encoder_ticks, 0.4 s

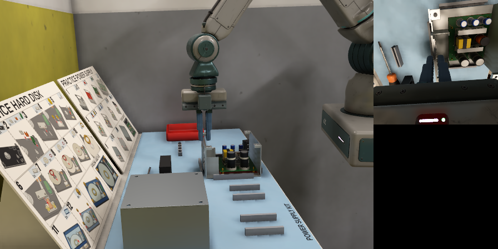R joints -20 35 -1 108 0 37 99, 520 163 109, 0 0 -100, -98 -17 0, 8. Torso joints 547. Base. Camera 422 1097 369, 15 -96 -24, -99 -14 -3
1820,2441,2041,3282,2050,2469,3179,8,547,0,0,2048

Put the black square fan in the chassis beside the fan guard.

1850,2432,2111,3226,2000,2537,3031,26,548,0,0,2048
